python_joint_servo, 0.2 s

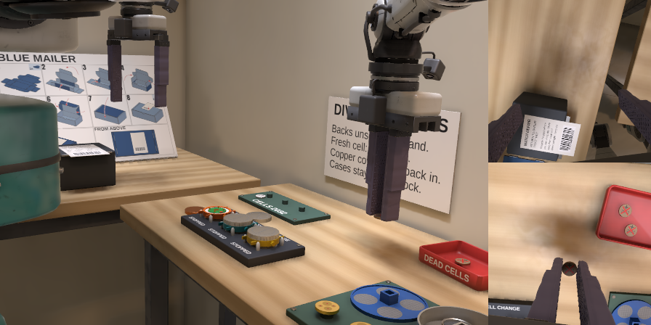R joints 97 58 -103 94 -87 82 -121, 485 -335 71, 0 1 -100, -40 -92 -1, 19. L joints 100 40 -90 83 97 -97 44, 526 234 180, 0 0 -100, 0 -100 0, 128. Torso joints 348. Base. Camera -191 -619 277, 77 61 -20, 62 -78 3
right.servo_j([1.689, 1.009, -1.803, 1.640, -1.512, 1.431, -2.108])
right.gripper.move(0.019)
left.servo_j([1.753, 0.694, -1.573, 1.444, 1.697, -1.701, 0.760])
left.gripper.move(0.128)
torso.move(0.348)
base.move(0.000, 0.000, 0.000)

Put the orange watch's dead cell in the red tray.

right.servo_j([1.672, 1.047, -1.796, 1.523, -1.515, 1.439, -2.234])
right.gripper.move(0.018)
left.servo_j([1.753, 0.693, -1.573, 1.442, 1.697, -1.702, 0.759])
